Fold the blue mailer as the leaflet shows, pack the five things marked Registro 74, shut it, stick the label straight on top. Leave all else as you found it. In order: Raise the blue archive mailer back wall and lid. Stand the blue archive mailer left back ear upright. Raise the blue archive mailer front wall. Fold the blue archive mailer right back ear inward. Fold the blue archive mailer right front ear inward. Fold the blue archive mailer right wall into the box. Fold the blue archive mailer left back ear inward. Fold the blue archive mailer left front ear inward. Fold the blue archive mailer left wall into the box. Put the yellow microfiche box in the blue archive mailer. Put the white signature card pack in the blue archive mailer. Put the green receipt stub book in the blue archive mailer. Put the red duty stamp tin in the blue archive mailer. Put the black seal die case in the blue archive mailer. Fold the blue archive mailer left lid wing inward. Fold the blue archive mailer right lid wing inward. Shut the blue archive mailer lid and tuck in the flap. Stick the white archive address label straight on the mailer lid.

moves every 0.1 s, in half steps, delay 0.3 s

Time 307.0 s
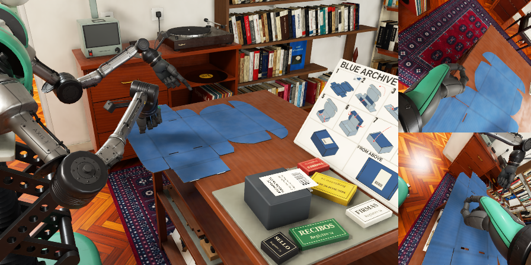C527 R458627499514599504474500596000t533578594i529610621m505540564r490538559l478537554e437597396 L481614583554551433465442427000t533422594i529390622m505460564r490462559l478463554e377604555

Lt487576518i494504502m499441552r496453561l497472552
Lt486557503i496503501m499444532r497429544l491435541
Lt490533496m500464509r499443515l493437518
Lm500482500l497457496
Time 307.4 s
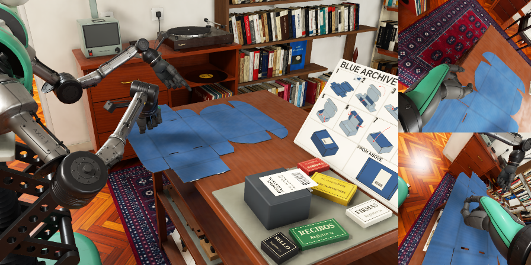C527 R458627499514599504474500597000t533578594i529610621m505540564r490538559l478537554e437597396 L481614583554551433465442427030t527466625i524392624m505450606r490462593l480468574e377604555

Lm500489499r501490498l501486495
Ll501495498
Lm500497500r500498499l500497499
hold
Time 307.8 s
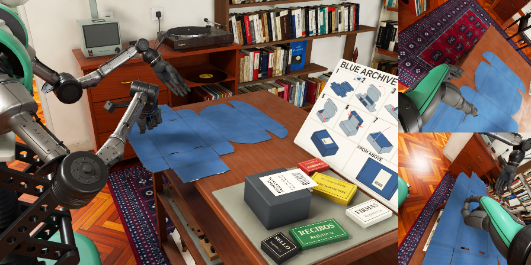C527 R458627499514599504474500597000t533578594i529610621m505540564r490538559l478537554e437597396 L481614583554551433465442427096t515511623i521394624m504399626r488396623l471400604e377604555

hold
hold
Ll500498499
hold
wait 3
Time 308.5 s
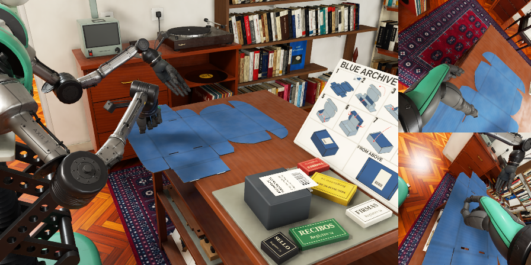C527 R458627499514599504474500597000t533578594i529610621m505540564r490538559l478537554e437597396 L481614583554551433465442427096t515512623i521394624m504394625r488393621l472397603e377604555

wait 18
R495530503500502500500 L506494504487492500500t500490501i500510501m500506500r500506500l500504502e500494513
R488556504500504500500 L513488507473482500500t500485501i500516501m500511500r500512500l500508504
R487550502 L515486508467478501500t500486501i500514501m500512500r500512500l500508504
R494518501 L516486505467478501500t500495500i500505500m500511500r500511500e515488499
L516484505467478501500t500497500i500502500m500505500r500505500l500505503e506486513
